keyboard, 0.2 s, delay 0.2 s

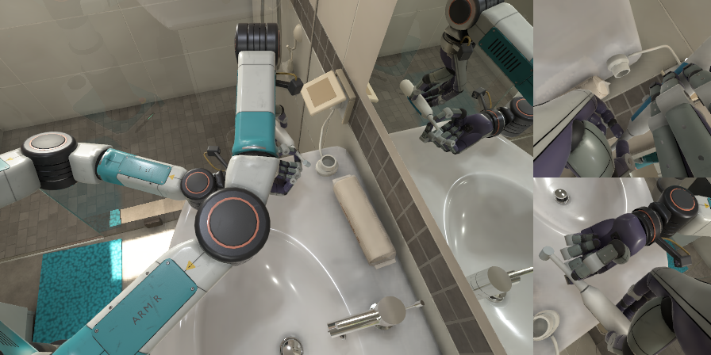R 16 603 450, 50 83 23, -66 54 -53, 24, tips 14 27 122, 21 66 123, 4 66 123, -13 63 120, -28 63 108. L 63 576 380, 73 -60 33, -64 -77 3, 0, tips 17 -38 104, 19 -56 103, 7 -33 70, -8 -29 64, -17 -31 57. Camera 1633, -1 88 48, 100 1 0

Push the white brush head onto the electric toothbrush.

R> d2 s1 x15 thumb 1 7 -3 index 0 -4 -1 middle 0 -2 -1 L> d1 s1 thumb 1 -4 -2 index 1 4 -2 middle 0 0 1
